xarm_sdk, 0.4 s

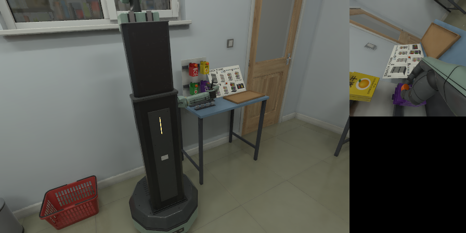R 298 -639 184, 99 -1 13, 3 -95 -31, 8, tips 20 36 148, 21 71 150, 8 54 76, -14 52 67. Base. Camera -1048 239 622, 85 -32 -43, -39 -92 -8
arm.set_servo_cartesian([297.7, -638.7, 184.2, -67.2, -70.4, -112.0])
arm.set_gripper_position(56)
arm.move_thumb(20.1, 35.7, 148.4)
arm.move_index(21.2, 71.0, 150.3)
arm.move_middle(8.1, 53.8, 76.0)
arm.move_ring(-13.6, 51.5, 67.1)
base.move(0.0, 0.0, 0.0)

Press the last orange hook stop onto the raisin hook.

arm.set_servo_cartesian([307.5, -638.8, 183.3, -67.2, -70.4, -112.1])
arm.set_gripper_position(0)
arm.move_thumb(22.4, 50.7, 144.4)
arm.move_index(23.2, 57.6, 145.3)
base.move(-0.1, 0.0, 0.0)
